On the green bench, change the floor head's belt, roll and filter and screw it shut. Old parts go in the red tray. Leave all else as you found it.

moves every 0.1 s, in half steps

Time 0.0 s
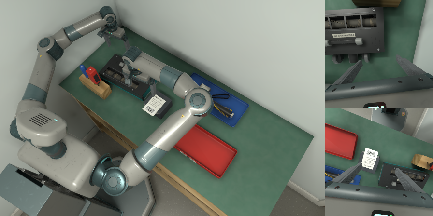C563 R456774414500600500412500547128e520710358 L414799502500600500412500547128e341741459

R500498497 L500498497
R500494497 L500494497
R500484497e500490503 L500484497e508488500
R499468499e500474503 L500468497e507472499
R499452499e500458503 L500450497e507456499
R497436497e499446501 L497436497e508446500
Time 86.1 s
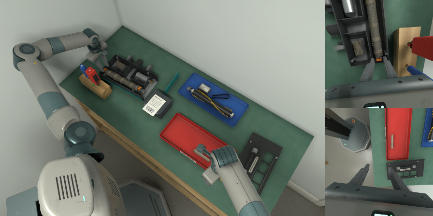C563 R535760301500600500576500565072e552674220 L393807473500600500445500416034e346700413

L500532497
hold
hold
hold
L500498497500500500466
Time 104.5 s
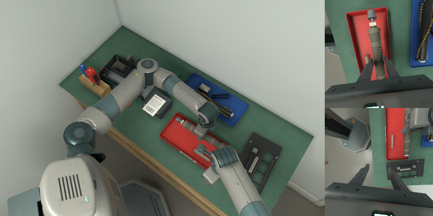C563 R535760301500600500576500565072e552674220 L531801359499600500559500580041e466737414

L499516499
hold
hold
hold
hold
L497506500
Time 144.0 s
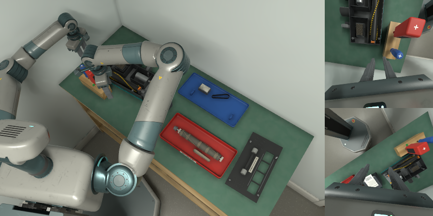C563 R419760406500600500480500598072e498674381 L374781474500600500466500406030e314724413

hold
hold
R521506499500502500484
R547514502
R586526505500506500500
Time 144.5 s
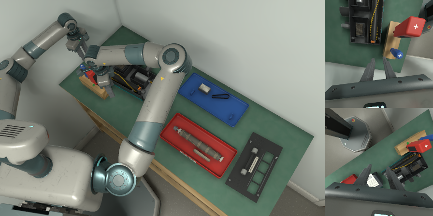C563 R422761406500600500481500598056e500674380 L374781474500600500466500406030e314724414

R620536509500508500500
R647544510500510500500e611542442
R663548512500510500500e617546431
R668550512500510500500e614548422
R671552512501512499500e606550419
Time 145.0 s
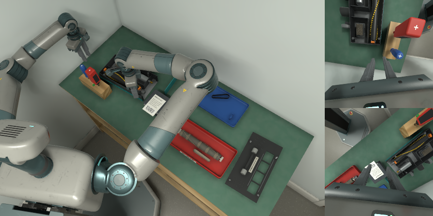C563 R452770409499600500488500599056e522682368 L374781474500600500466500406030e314724414

R671554512501512499500e599554418
R671552512501512499500e586550419
R670552511500512497500e577546419
R670552511500512497500e566546424
R668552512500510497500e556546431
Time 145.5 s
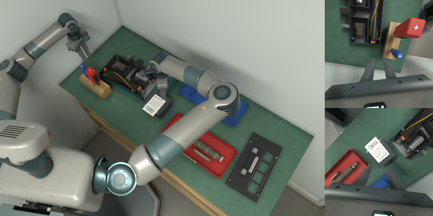C563 R487781412499600500496500600056e540692351 L374781474500600500466500406030e314724414

R670552513500510500500e549544436
R670554513500510500500e539542445
R670552513501512499500e532538452
R670552513500512497500
R668552512500512497500
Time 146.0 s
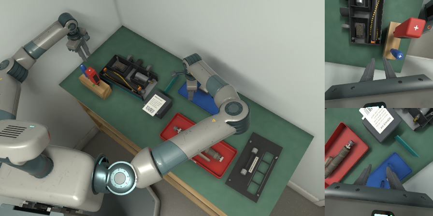C563 R521793415499600499504501600056e549700339 L374780474500600500466500406030e314724414

R670550513501512499500
R668550512503510497500
R667550513503510497500e498534510
R662550515503510497500
R648546514500510497500
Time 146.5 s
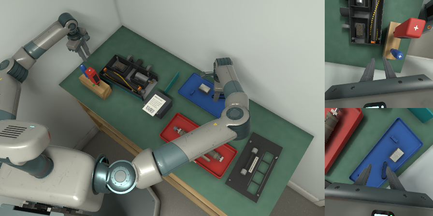C563 R555804418499600500511500599056e550708336 L374780474500600500466500406030e314724414

R627540513500510497500
R590536510
R555532505
R525520503503502497500
hold
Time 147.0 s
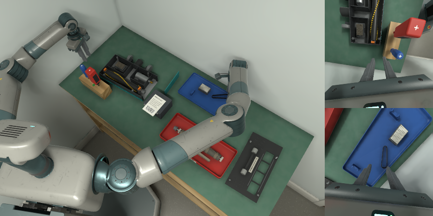C563 R571811419500600500515500599056e548714342 L374781474500600500466500406030e314724414

hold
hold
hold
hold
R494496500
R493496501
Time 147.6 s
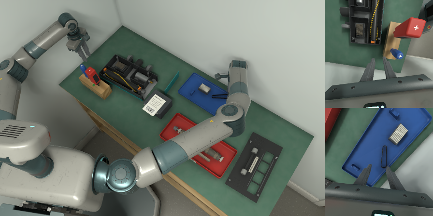C563 R571811420500600500515500599056e548715342 L374780474500600500466500406030e314724414

R492496500
hold
hold
hold
R496488501500498500500
R490480504500496500500
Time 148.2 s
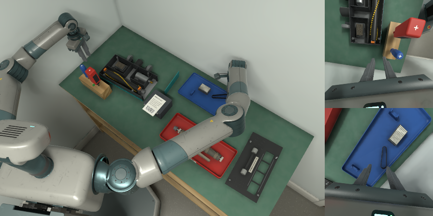C563 R570810420500600500515500599056e548714342 L374780474500600500466500406030e314724414

R483482511500490500500
R477492514500488500500
R480504511500488500500
R486510505
R493508501
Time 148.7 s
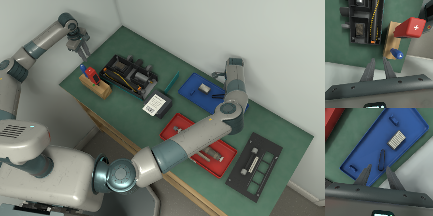C563 R567810423500600500508500600056e547714344 L374781474500600500466500406030e314724414

R496504499
hold
hold
hold
R497502497500502500460
R497510497500504500460
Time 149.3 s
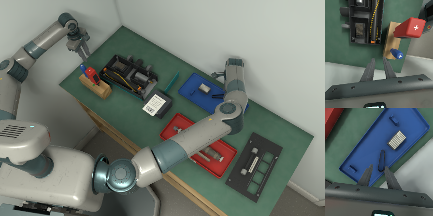C563 R567811423500600500508500600029e547715344 L374780474500600500466500406030e314724414

R497528497500504500467
R497544497
R497552497
R497550497
R497534497
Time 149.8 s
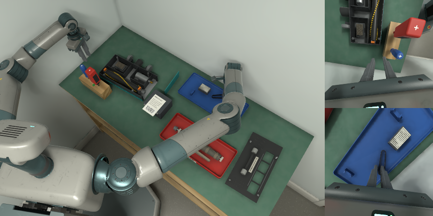C563 R567820423500600500510500600011e545719346 L374781474500600500466500406030e314724414

R497516497
hold
hold
R497496497500500500488
hold
hold
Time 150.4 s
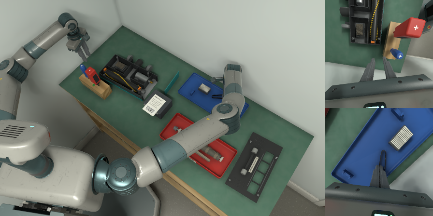C563 R567822422500600500510500600001e545721346 L374780474500600500466500406030e314724414

hold
R499494499
R499480499
R499460499
R497440497e503468500
R497430497
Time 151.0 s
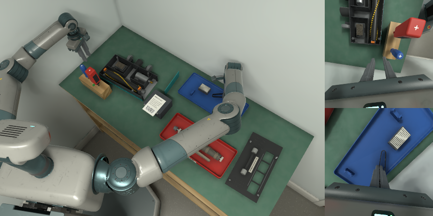C563 R567817422500600500510500600001e546718345 L374781474500600500466500406030e314724414

R496434499
R497448497
R497466497
hold
hold
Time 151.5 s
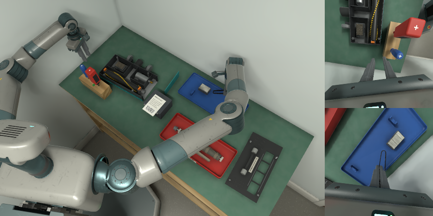C563 R567808422500600500510500600001e547713343 L374781474500600500466500406030e314724414

hold
hold
hold
R499480499
R499462499
R499452499
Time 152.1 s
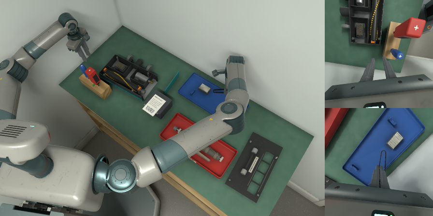C563 R567805423500600500510500600001e547712343 L374781474500600500466500406030e314724414

R497454497
R497468497
hold
hold
hold
hold
